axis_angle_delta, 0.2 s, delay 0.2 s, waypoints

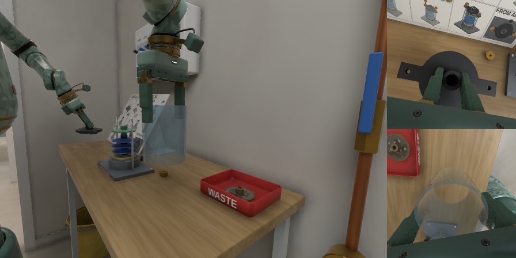R 396 -290 208, 1 0 -100, -94 -35 -1, 95. L 362 275 125, 53 -1 -85, -1 -100 1, 27. Base. Camera 177 -655 240, 63 77 -14, 78 -63 3

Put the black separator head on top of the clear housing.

right position: 0.3 5.8 9.1; rotation: 0.17 0.16 0.97 0.7; gripper: 8.6
left position: 5.0 -4.4 8.4; rotation: 0.76 0.60 -0.25 0.3; gripper: 0.0
base: 0.0 0.1 0.0
